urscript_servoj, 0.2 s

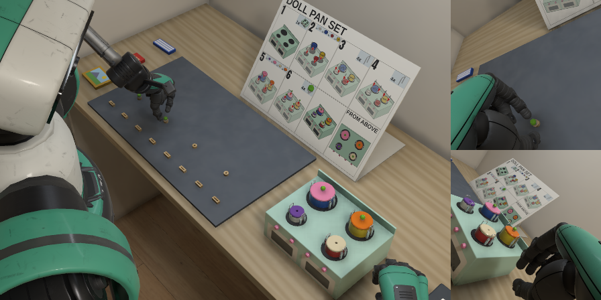R joints 23 22 -1 83 84 -74 -70, 538 -171 137, 21 46 -86, 36 79 50, 12, tips 15 33 124, 21 60 125, 4 61 125, -12 61 122, -28 63 109. L joints 8 105 -54 121 17 -42 118, 324 487 59, 0 -1 -100, -75 -67 1, 9, tips 15 -29 124, 15 -64 125, 7 -43 74, -10 -41 66, -22 -39 59. Torso joints 291. Base. Camera 99 -584 1029, 24 66 -71, 94 -34 0
servoj([0.4036, 0.3840, -0.0249, 1.4430, 1.4610, -1.2921, -1.2208]) # right
rq_move(223) # right
set_thumb([0.015, 0.033, 0.124]) # right
set_index([0.021, 0.060, 0.125]) # right
set_middle([0.004, 0.061, 0.125]) # right
set_ring([-0.012, 0.061, 0.122]) # right
set_little([-0.028, 0.063, 0.109]) # right
servoj([0.1362, 1.8239, -0.9474, 2.1108, 0.2968, -0.7360, 2.0518]) # left
rq_move(231) # left
set_thumb([0.015, -0.029, 0.124]) # left
set_index([0.015, -0.064, 0.125]) # left
set_middle([0.007, -0.043, 0.074]) # left
set_ring([-0.010, -0.041, 0.066]) # left
set_little([-0.022, -0.039, 0.059]) # left
set_torso([0.291])
set_base([0.000, 0.000, 0.0000])

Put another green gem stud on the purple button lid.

set_ring([-0.013, 0.061, 0.122]) # right
servoj([0.1362, 1.8320, -0.9660, 2.0974, 0.2824, -0.7186, 2.0729]) # left
set_thumb([0.015, -0.030, 0.124]) # left
set_little([-0.022, -0.039, 0.060]) # left
